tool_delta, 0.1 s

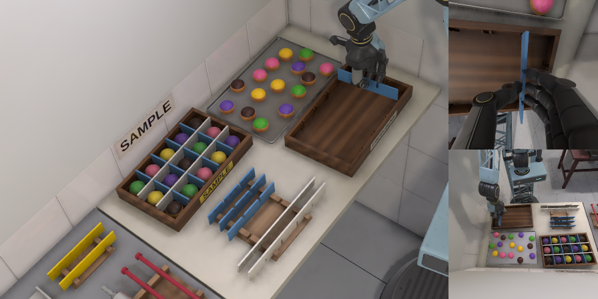R 247 1419 1394, 13 99 9, 58 -15 80, 0, tips 0 -12 175, 30 11 178, 0 11 178, -30 11 178. Base. Camera 1508, -10 77 63, 99 13 0

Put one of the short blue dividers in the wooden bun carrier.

R502499505500500500500t500513494i500494498m500494498r500494498
